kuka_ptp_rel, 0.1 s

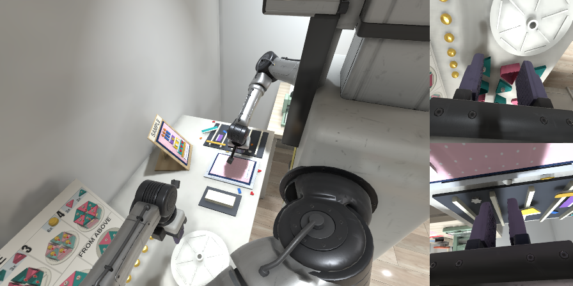R joints 73 56 -124 125 44 -86 -11, 319 -340 56, 6 -45 -89, 99 12 0, 19. L joints 71 52 -92 133 69 -85 -4, 354 193 184, 0 0 -100, -100 -6 0, 44. Torso joints 587. Base. Camera 111 383 763, 32 -67 -67, -92 -40 -4

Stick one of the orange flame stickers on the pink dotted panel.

R: PTP_REL {A1 0.17, A2 -0.30, A3 0.01, A4 -0.85, A5 0.13, A6 -1.04, A7 -0.40}
